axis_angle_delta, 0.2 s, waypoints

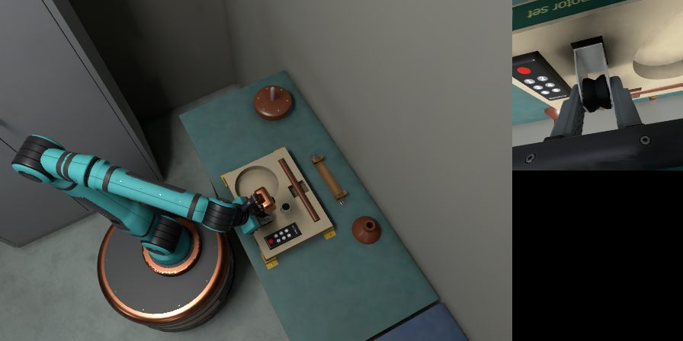R 425 -205 945, 59 1 -81, -2 100 0, 29. Camera 276 -624 2209, 14 41 -90, 91 -42 -5

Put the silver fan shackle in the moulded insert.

position: 0.0 0.0 -0.3; rotation: -0.04 0.06 1.00 0.2; gripper: 0.0
